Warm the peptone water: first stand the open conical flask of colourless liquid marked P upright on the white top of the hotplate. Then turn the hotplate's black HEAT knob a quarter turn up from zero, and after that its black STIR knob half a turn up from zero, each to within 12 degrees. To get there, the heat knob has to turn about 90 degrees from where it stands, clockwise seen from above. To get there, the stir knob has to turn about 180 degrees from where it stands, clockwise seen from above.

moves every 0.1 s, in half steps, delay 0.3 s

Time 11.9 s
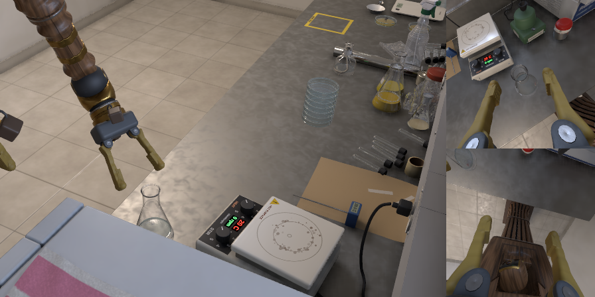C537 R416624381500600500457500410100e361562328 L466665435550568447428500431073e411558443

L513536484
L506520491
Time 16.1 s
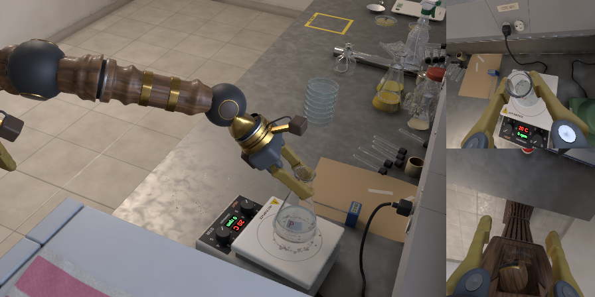C537 R416624381500600500457500410100e361562328 L545647415572569489485500401033e427594422

L488514508
L486512507
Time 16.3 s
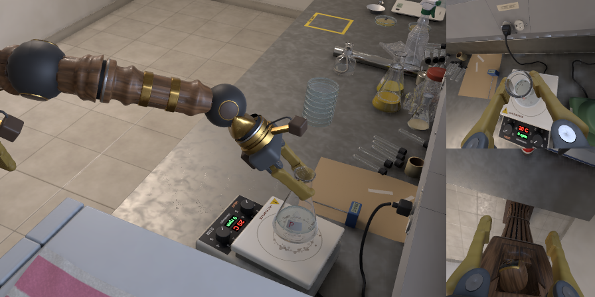C537 R416624381500600500457500410100e361562328 L545648415572569489485500401033e427594422

L486510507
hold
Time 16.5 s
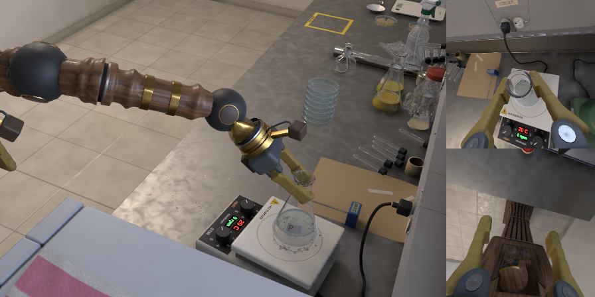C537 R416624381500600500457500410100e361562328 L546650415572569489485500401033e427595422

hold
hold
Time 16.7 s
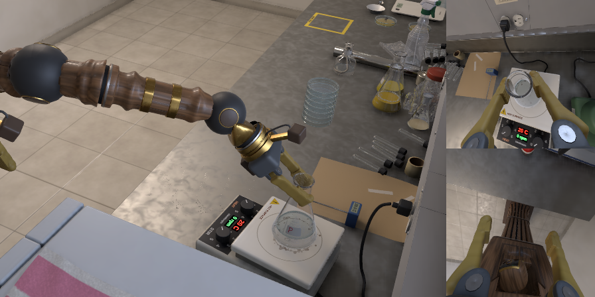C537 R416624381500600500457500410100e361562328 L545652415572569489485500401033e427595422

L488498508499500498532
hold
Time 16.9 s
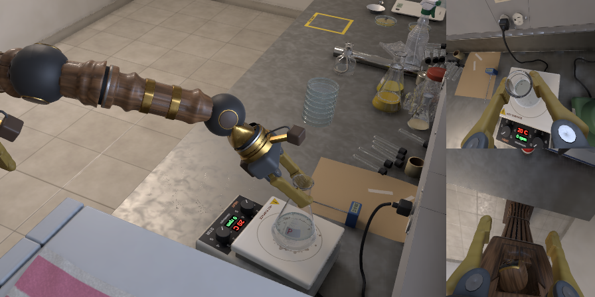C537 R416624381500600500457500410100e361562328 L545652415572569489485500401033e428595422

hold
hold
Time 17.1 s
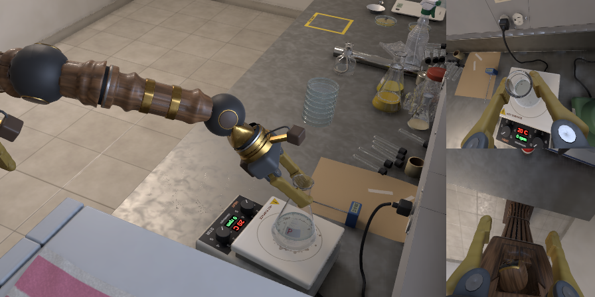C537 R416624381500600500457500410100e361562328 L545652415572569489485500401033e428595422

hold
hold
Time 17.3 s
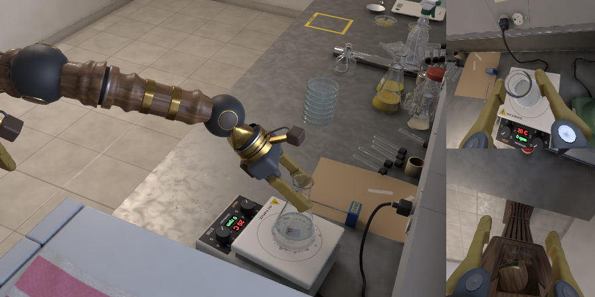C537 R416624381500600500457500410100e361562328 L545652415572569489485500401065e428595422

hold
Le525536526
Le526528535
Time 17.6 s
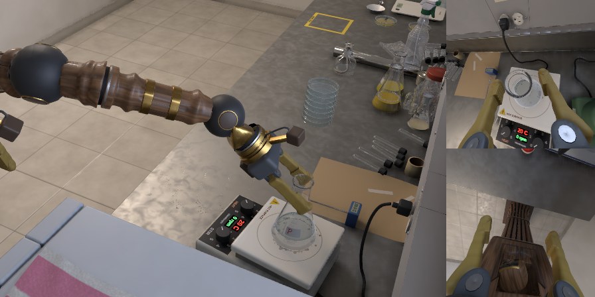C537 R416624381500600500457500410100e361562328 L545652415572569489485500401065e428595422

L490494510e527526540
L491494511e527530540
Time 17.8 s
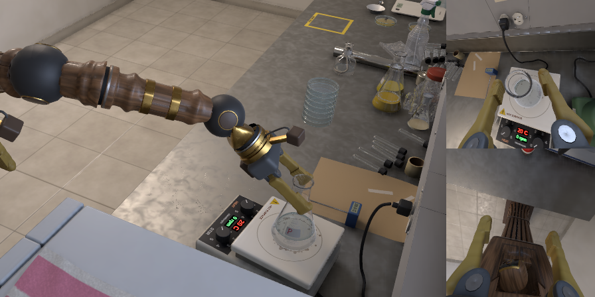C537 R416624381500600500457500410100e361562328 L545652415572569489485500401065e428595423

Le529536536
L491498511500498500500e528540534
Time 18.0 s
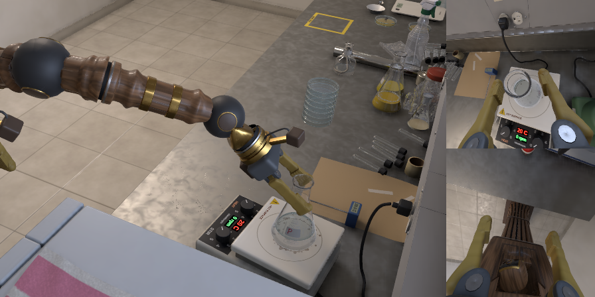C537 R416624381500600500457500410100e361562328 L545652415572569489485500401065e428594424

L490500510e528544530
L490500510e526546528
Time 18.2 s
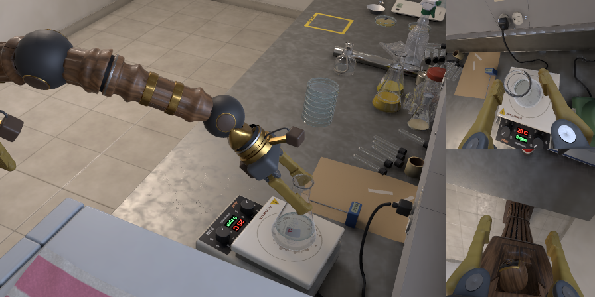C537 R416624381500600500457500410100e361562328 L545652415572568489485500401065e429591429

L478498510e518532519
L457496512499498503500
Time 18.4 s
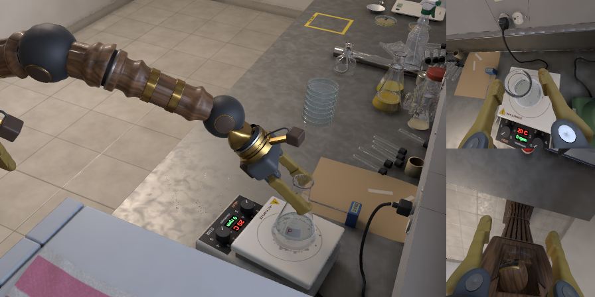C537 R416624381500600500457500410100e361562328 L545652415572569489485500401065e429590430

L437498514500490507500
L425500518501478516500
